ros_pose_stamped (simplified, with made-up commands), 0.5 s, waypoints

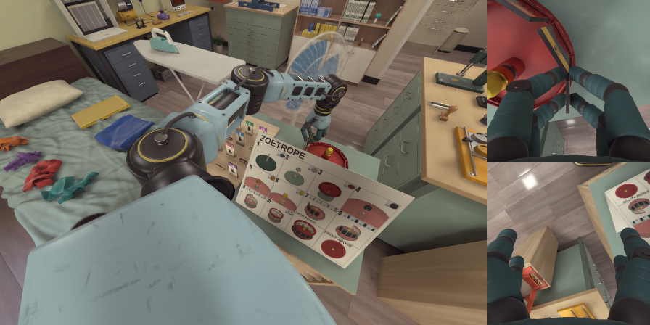R 418 -216 355, 0 0 -100, 0 100 0, 112, tips 19 -66 131, 19 66 131, -19 66 131, -19 -66 131. L 595 337 117, -1 -3 -100, -17 99 -2, 0, tips 18 6 130, 19 -8 131, -19 -8 131, -19 6 130. Base. Head 59 54. Camera 93 62 624, 30 50 -81, 85 -52 0
right_pose: {position: {x: 0.4182, y: -0.2157, z: 0.3552}, orientation: {x: 0.000, y: -1.000, z: 0.001, w: 0.001}}
right_gripper: {position: 0.1117}
right_thumb: {thumb_x: 0.0186, thumb_y: -0.0659, thumb_z: 0.1312}
right_index: {index_x: 0.0186, index_y: 0.0657, index_z: 0.1312}
right_middle: {middle_x: -0.0186, middle_y: 0.0657, middle_z: 0.1312}
right_ring: {ring_x: -0.0186, ring_y: -0.0657, ring_z: 0.1312}
left_pose: {position: {x: 0.5952, y: 0.3374, z: 0.1171}, orientation: {x: 0.084, y: -0.996, z: 0.013, w: 0.004}}
left_gripper: {position: 0.0000}
left_thumb: {thumb_x: 0.0184, thumb_y: 0.0061, thumb_z: 0.1304}
left_index: {index_x: 0.0186, index_y: -0.0077, index_z: 0.1311}
left_middle: {middle_x: -0.0186, middle_y: -0.0078, middle_z: 0.1306}
left_ring: {ring_x: -0.0186, ring_y: 0.0064, ring_z: 0.1305}
base: {forward: 0.0000, left: 0.0000, turn_left: 0.000}
head: {pan: 1.023, tilt: 0.942}

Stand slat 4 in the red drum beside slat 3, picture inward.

right_pose: {position: {x: 0.4180, y: -0.2154, z: 0.3553}, orientation: {x: 0.000, y: -1.000, z: 0.000, w: 0.001}}
left_pose: {position: {x: 0.5588, y: 0.3234, z: 0.1168}, orientation: {x: 0.289, y: -0.957, z: 0.012, w: 0.000}}
left_thumb: {thumb_x: 0.0184, thumb_y: -0.0106, thumb_z: 0.1214}
left_index: {index_x: 0.0186, index_y: 0.0203, index_z: 0.1131}
left_middle: {middle_x: -0.0186, middle_y: 0.0142, middle_z: 0.1185}
left_ring: {ring_x: -0.0186, ring_y: -0.0155, ring_z: 0.1176}
base: {forward: 0.0002, left: -0.0001, turn_left: 0.000}
head: {pan: 1.021, tilt: 0.941}
